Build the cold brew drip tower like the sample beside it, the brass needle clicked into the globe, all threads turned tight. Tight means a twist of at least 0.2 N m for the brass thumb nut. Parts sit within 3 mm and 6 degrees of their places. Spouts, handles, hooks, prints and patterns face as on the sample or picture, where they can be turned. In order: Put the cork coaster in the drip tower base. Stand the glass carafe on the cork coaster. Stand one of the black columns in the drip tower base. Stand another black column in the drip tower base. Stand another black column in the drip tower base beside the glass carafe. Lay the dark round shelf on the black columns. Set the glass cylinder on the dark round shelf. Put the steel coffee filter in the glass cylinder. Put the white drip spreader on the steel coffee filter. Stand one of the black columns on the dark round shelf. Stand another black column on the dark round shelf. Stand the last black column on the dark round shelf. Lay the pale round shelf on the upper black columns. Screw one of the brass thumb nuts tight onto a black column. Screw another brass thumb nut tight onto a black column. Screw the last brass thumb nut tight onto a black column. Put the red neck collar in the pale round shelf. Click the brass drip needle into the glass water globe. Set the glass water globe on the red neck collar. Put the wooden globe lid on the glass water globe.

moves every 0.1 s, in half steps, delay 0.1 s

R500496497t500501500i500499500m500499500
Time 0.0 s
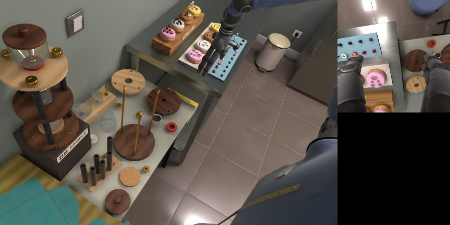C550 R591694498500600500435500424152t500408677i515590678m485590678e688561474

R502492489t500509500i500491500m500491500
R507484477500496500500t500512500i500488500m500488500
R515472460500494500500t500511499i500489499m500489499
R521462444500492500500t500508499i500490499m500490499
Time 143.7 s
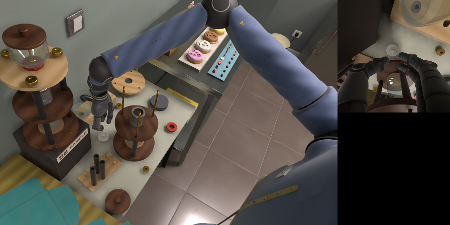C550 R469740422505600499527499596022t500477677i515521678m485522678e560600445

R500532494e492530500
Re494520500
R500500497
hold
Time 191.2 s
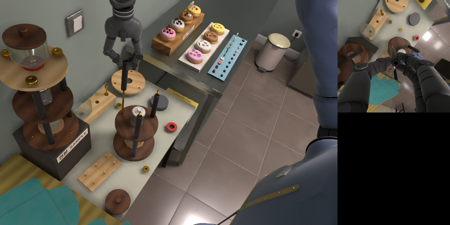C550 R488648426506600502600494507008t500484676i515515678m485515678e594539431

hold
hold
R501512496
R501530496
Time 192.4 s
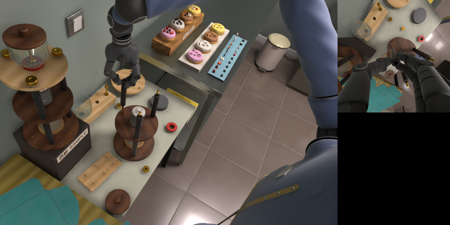C550 R488673427506600502600493507008t500484676i515515678m485515678e589552441

R500544497
R501532499
R503522497
R500514497
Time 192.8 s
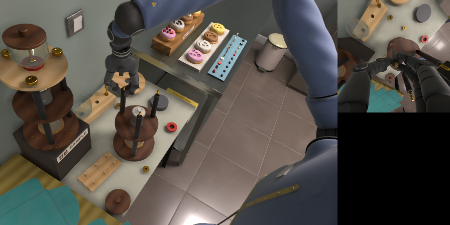C550 R488684427506600502600493507008t500484676i515515678m485515678e586557444

R500508497
hold
hold
hold
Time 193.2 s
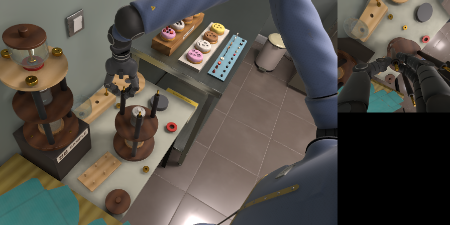C550 R488687427506600502600494507008t500484676i515515678m485515678e585559445

Rt500503499i500497499m500497499
R500496497t500501500i500499500m500499500
Rt500499500i500502500m500502500
Rt500497500i500503500m500503500
Rt500496500i500504500m500504500
Rt500493500i500507500m500507500
Rm500505500
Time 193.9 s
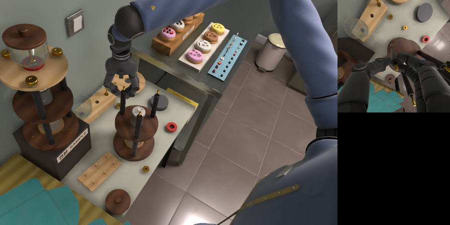C550 R488686427506600502600494507015t500481677i515518678m485518678e585559445

R501496496
Ri500501500
Rt500499500
hold
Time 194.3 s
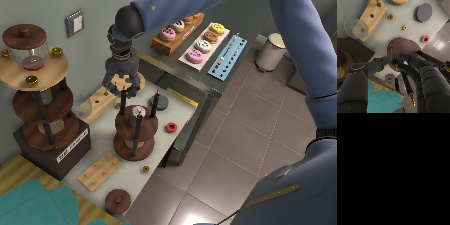C550 R488686427506600502600494507026t500475677i515524678m485523678e585559445

hold
R500482497t500492500i500508500m500508500
R500460497t500484500i500516500m500517500
R501436496t500477500i500523500m500524500
R501422499t500474500i500526500m500526500
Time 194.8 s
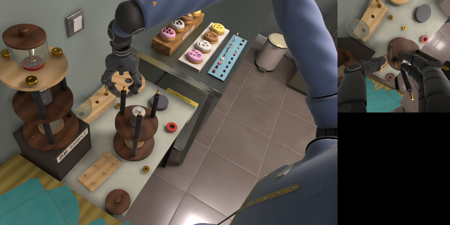C550 R488679427506600502600494507056t500460677i515538678m485538678e588555443

R502424513t500473500i500527500m500527500
R500442533500502500500t500474500i500527500m500527500e513476485
R500492554500504500500t500474499i500527499m500527499
R501542568t500473499i500522500m500521500
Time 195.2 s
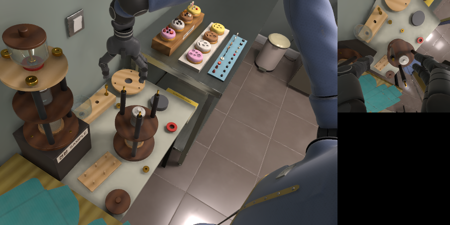C550 R489668434506600502600494506124t500426677i515572679m485572679e592550441

R502568575500504500500t500477496i500524495m500523495e494560554
R502568575500504503500t500476490i500527489m500527489e498572565
R504566573t500481489i500524487m500524487e499566555
R505564569501504501500t500484490m500516490e497558543
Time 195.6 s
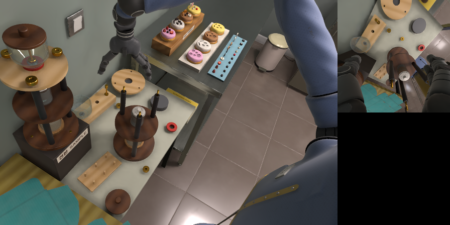C550 R489684451505600501600495504152t500396669i515603670m485603670e591563453

R502564569503504503500t500491494e498572550
R502566569t500497497e498576550
R502568572500504503500e496562537
R502566572e496568537
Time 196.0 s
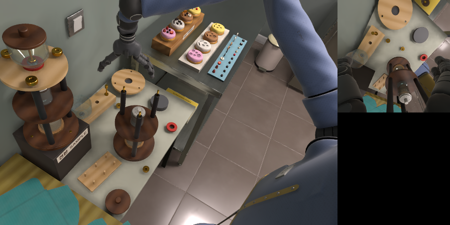C550 R489699468504600501600496501152t500388663i515610665m485610664e592576462

R502564572501504501500e501580541
R502566572501504501500
R502566572503504503500
R502564569e496578529
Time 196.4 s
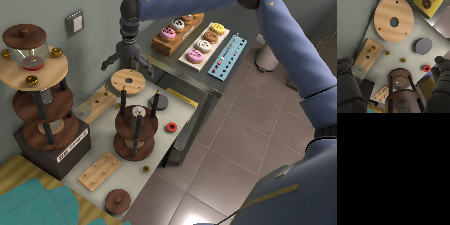C550 R490713483503600500600497498152t500388663i515611665m485610664e591588468

R504564571500502503500
R504568573500504503500
R501564571
R501566565503502503500e486582512
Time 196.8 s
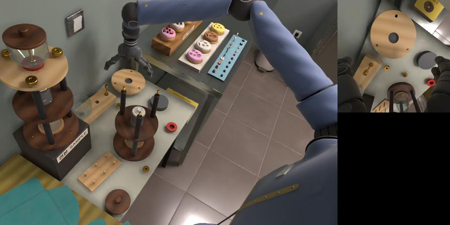C550 R490730502502600500600498496152t500388663i515611665m485610664e590606474

R503568551503504503500e489582512
R503568535e486566504
R500550518
R499534504501500501500
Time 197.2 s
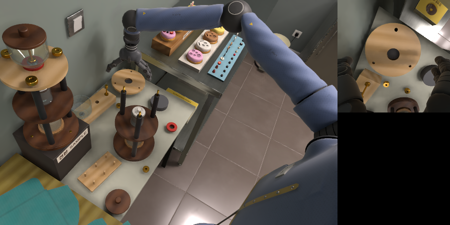C550 R491744511501600500600499494152t500388663i515611665m485610664e588617475

R500514497
hold
hold
hold
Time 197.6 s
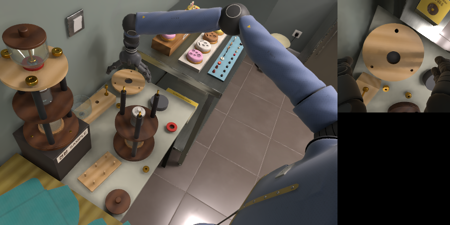C550 R491747511501600500600499494152t500388663i515611665m485610664e588621475

R500514497
R498532496
R498538496e489548498
R500530497e497548503
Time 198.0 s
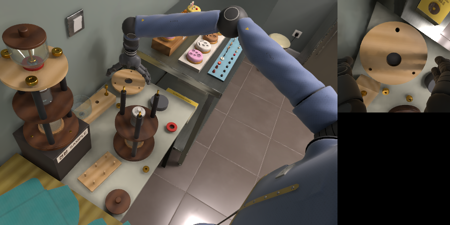C550 R490753511501600501600499494152t500388663i515611665m485610664e587626475

R503516497e497534503
hold
hold
hold
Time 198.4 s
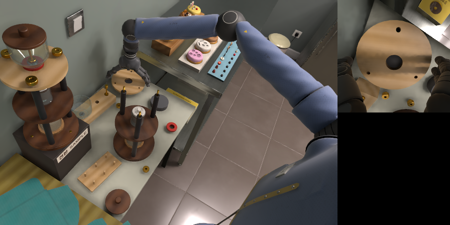C550 R490755511501600501600500494152t500388663i515611665m485610664e587629476

Rt500504503i500494504m500496503
Rt500505504i500493505m500496504
Rm500496504
Rt500504504i500495504m500495504
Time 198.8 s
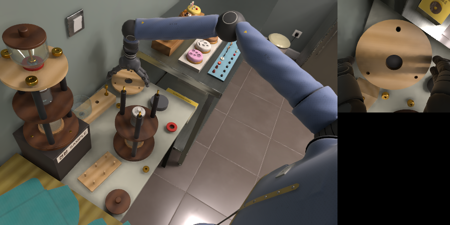C550 R490755511501600501600499494152t500392666i515605669m485608667e587629476

Rt500505503i500495503m500493504
Rt500506504i500495503m500493504
Rt500502501i500499500m500495503
Rt500504502i500497502m500499501
Rt500511505i500491504m500493503
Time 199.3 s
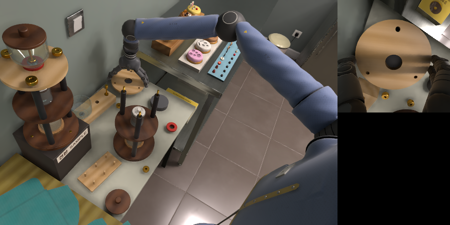C550 R490755511501600501600499494152t500397670i515601671m485601671e587629476

Rt500519508i500485506m500487505
Rt500520509i500483507m500485506
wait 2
R501482496
R503460494500498500500
R502434486500494500500
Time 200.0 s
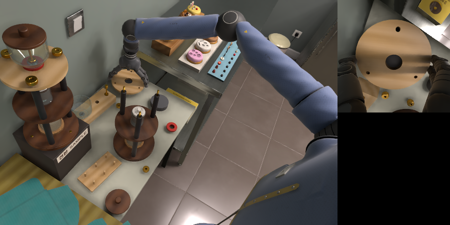C550 R491753511501600501600499494152t500397670i515601671m485601671e588626477

R506416473500490500500
R508406459500484500500
R510404453500478500500
R509404449500476500500
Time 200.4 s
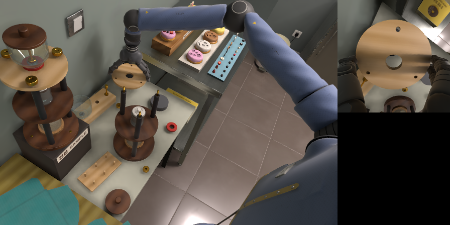C550 R492735504500600501600500505152t500397670i515601671m485601671e595613478

R509406446499476499500
R511406446500478497500
R513406444500478497500e511438485
R513408441499478499500e513438485
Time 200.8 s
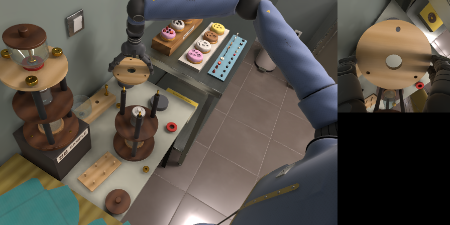C550 R494718494500600502598500520152t500398670i515601671m485601671e599602478

R512410438499480499500
R512410438499482499500
R514414434499482499500e507426471
R515416430499484499500e508422467
